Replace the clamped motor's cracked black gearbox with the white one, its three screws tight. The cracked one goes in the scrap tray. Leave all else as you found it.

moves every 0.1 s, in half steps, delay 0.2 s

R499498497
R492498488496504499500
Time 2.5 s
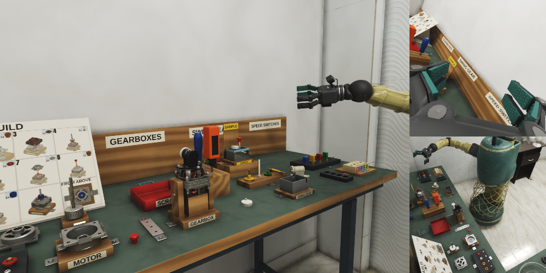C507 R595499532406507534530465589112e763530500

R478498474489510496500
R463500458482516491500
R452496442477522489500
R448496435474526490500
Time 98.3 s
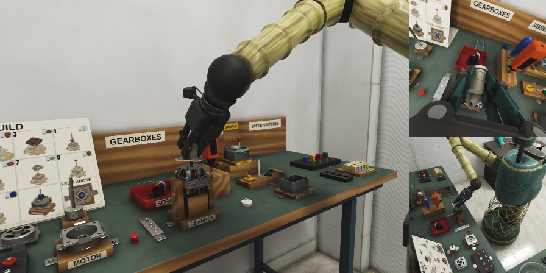C507 R487527420461568562584500554027e597434446

hold
hold
R498500499
R498506499
R500510500
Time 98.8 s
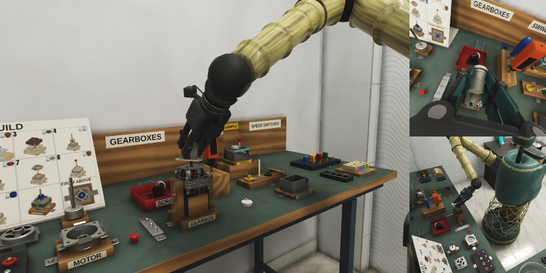C507 R487527419461568562584500554027e597433446

R500512500
R501512498
R501510498
R501510498
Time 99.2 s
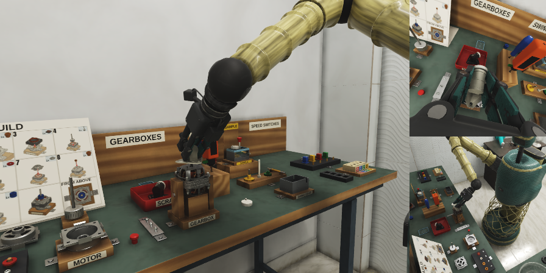C507 R487529420461568562584500554027e596434446

R501510498
R501510498
R499510497
R499510497
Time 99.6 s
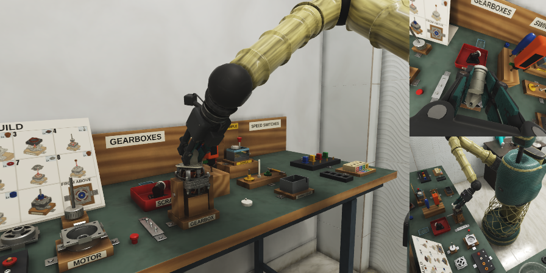C507 R487532420461568562584500554027e595435446

R500500500500500500500
hold
hold
R501500498
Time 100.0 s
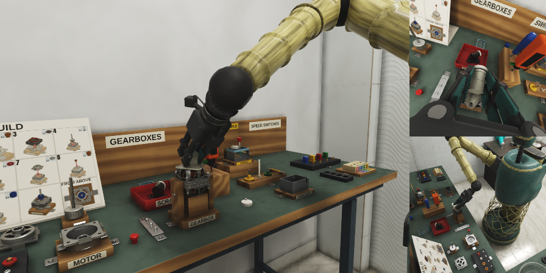C507 R487532420460568562584500554027e595436447

hold
hold
R501500498498500499518
hold
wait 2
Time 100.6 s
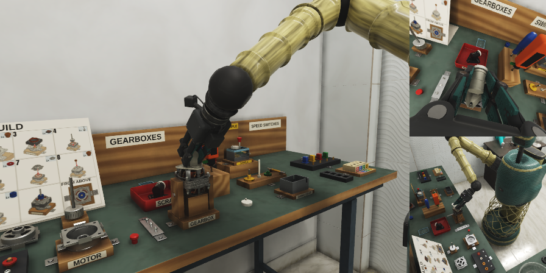C507 R487532420460568562584500554033e595436447

hold
R498486499
R498468499
R499446497
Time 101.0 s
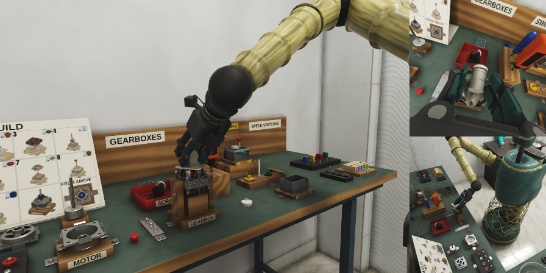C507 R487532419460568561584500554045e595436447

R499428497499500497500
R491426490492500493500
R480438479481500488500
R465460463467500481500
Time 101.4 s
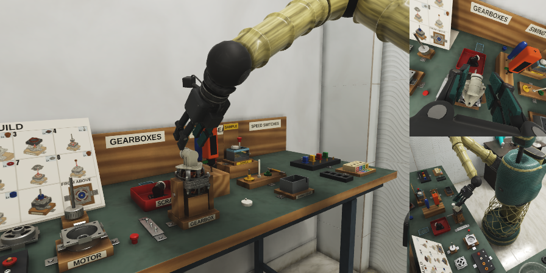C507 R487519419461570561584500554045e600431444

R452482447453500471489e454514503
R445498438445500466500e429534511
R442512434443500465500e415548514
R450538442450500470500
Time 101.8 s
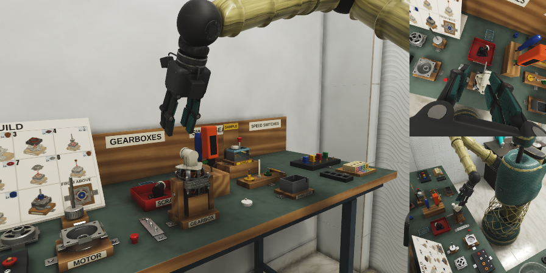C507 R479512409476589538584500554036e597429442

R460570454460500476500
R475600471472500485500
R489614485486500492500
R498616495
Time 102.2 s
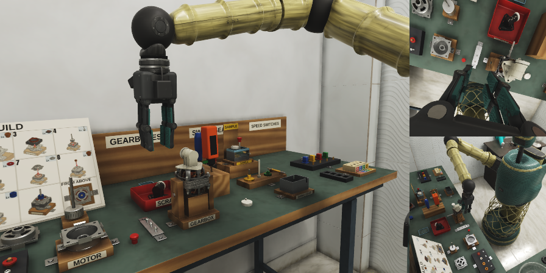C507 R469522398497600505584500554034e579440445

R500616496498500499500e471558519
R499610497498500499500
R499598497498500499500
R501578498
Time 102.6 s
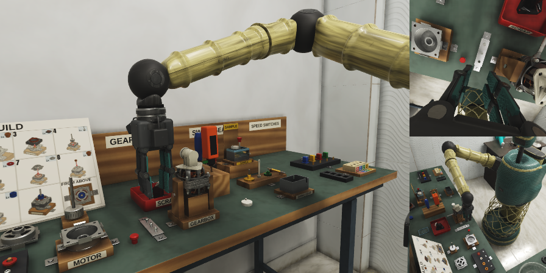C507 R468548396500600501584499554034e570453449

R501562498
R500546500
R500528500
R501514498
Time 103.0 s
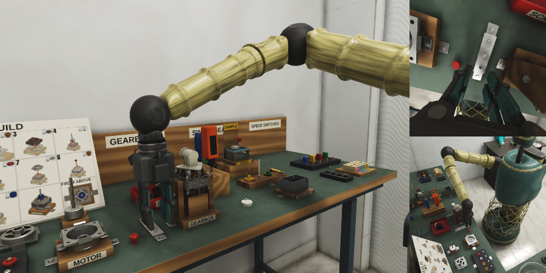C507 R468565396500600500584499554034e565462450

hold
hold
hold
hold
hold
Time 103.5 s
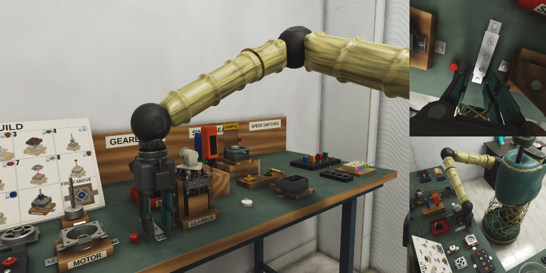C507 R468567396500600500584500554034e564464451

hold
R500508500500500500484
R499516502
R499516502
R500510500
hold
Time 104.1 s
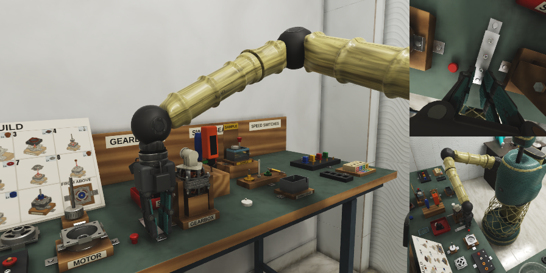C507 R468569396500600500584500554018e564465451

R499502497500500500482
hold
hold
R500500500
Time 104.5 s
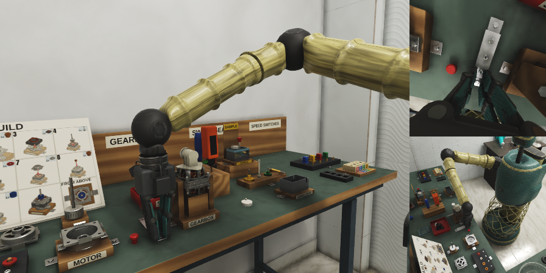C507 R468571396500600500584500554008e563465451

R500498500
R500486500
R500470500
R500452500
R500436500
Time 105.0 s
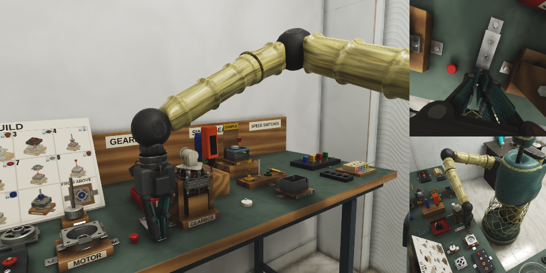C507 R468569396500600500584500554008e564465451

R503412499e527464498
R509392499
R529388498
R549394495
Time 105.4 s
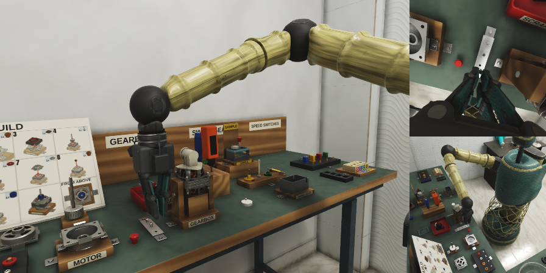C507 R468555396500600500584500554008e568458450

R569408503
R584428516e595476516
R584462533
R574490546
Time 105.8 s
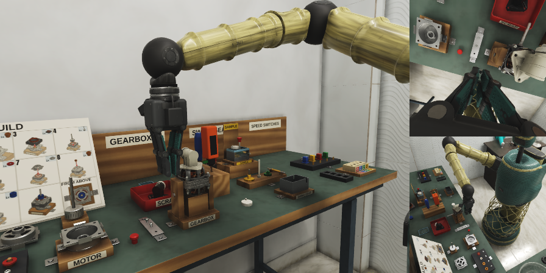C507 R478532396499600501584500554008e582446450

R552514542
R531526529
R513530516
R504522506
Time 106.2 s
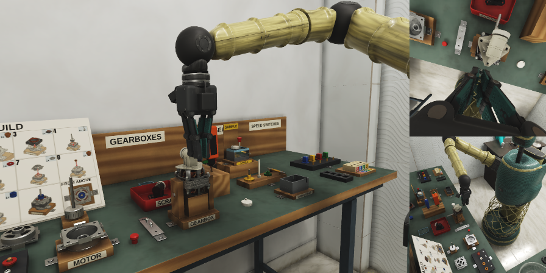C507 R494528405499600500584500554008e600447455

R500512500
hold
hold
hold
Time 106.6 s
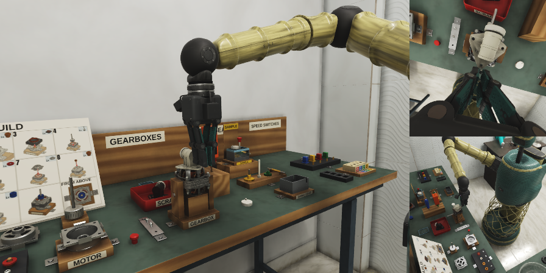C507 R495533407500600500584500554008e602449456

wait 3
R496500505
R492500510
R493502508
R497504503
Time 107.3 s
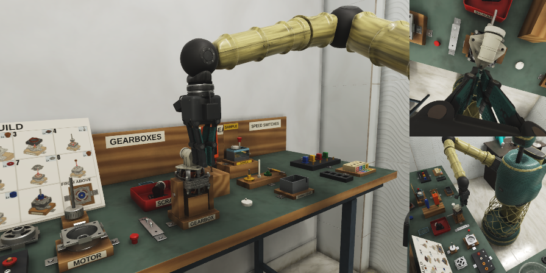C507 R495533408500600500584500554008e602449456

R499504502
R500504500
R500506500
R500508500
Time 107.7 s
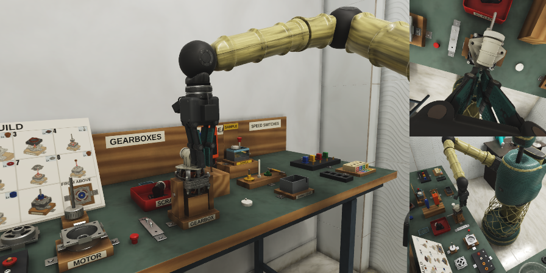C507 R494534409500600500584500554008e601450456

R499506502
hold
R498502499
R497502497
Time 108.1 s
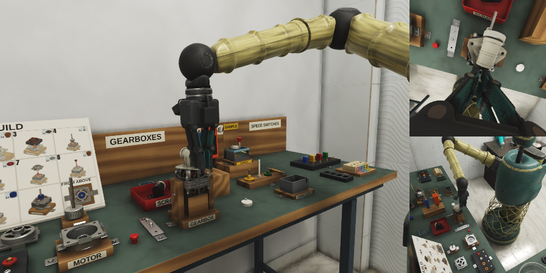C507 R494535409500600500584500554008e601450456

R501502498
R503502499
R504502501
R501502503
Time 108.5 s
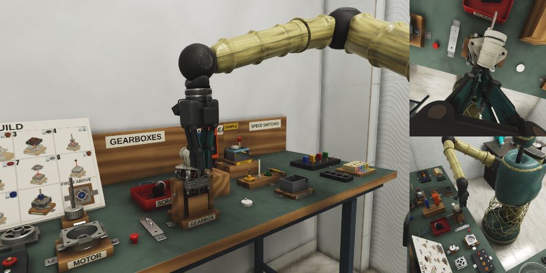C507 R494535409500600501584500554008e601450456

R497502501
R496502500
R498502499
hold
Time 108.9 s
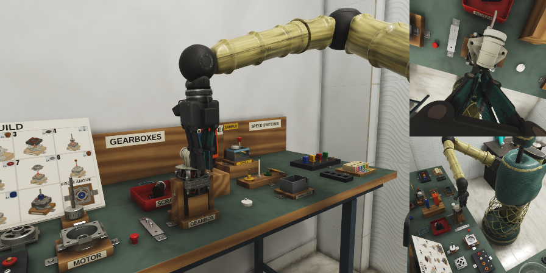C507 R494536409500600500584500554008e601451457

R498502499
hold
hold
hold
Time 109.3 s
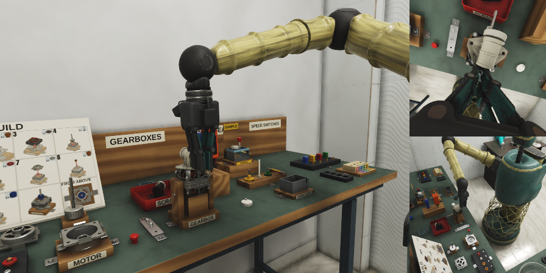C507 R494536409500600500584499554008e601451457

R498498499500500500510
hold
hold
hold
R501490498
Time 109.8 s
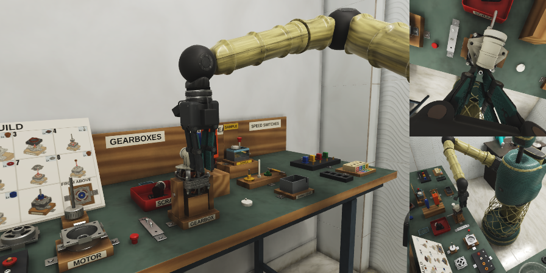C507 R494536409500600500584500554018e600451456

R501472498
R494460493e502488494
R484460481e487486490
R462474466e456484485
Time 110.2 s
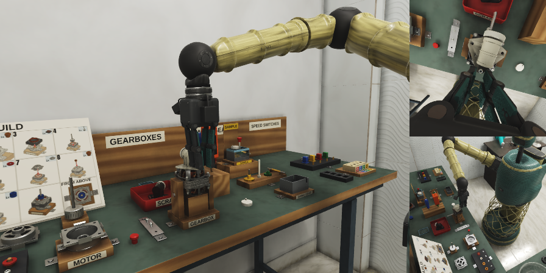C507 R494533409500600500584500554018e601449456

R433492452
R413518460
R407548485
R415576508
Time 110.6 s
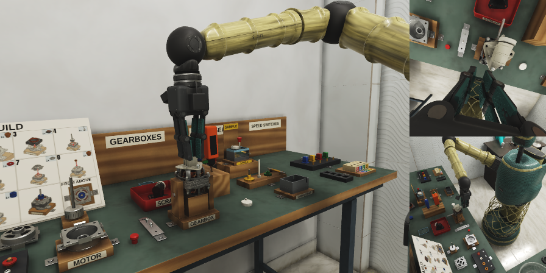C507 R488527404500600500584500554018e591446452

R428596519
R449604516e446560507
R476602508
R494592504501500503516
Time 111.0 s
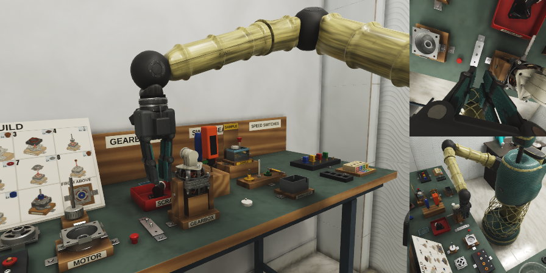C507 R467542401501600500584499554018e572453449

R501576503
R500554500
R500534500
R502518501
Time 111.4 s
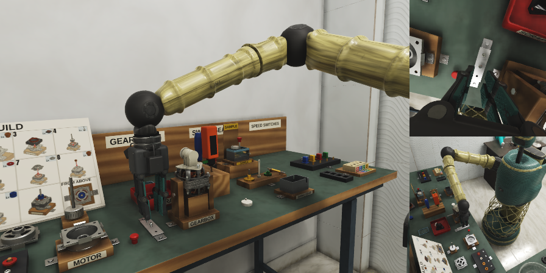C507 R464562403501600500584499554034e565463451

hold
hold
hold
hold
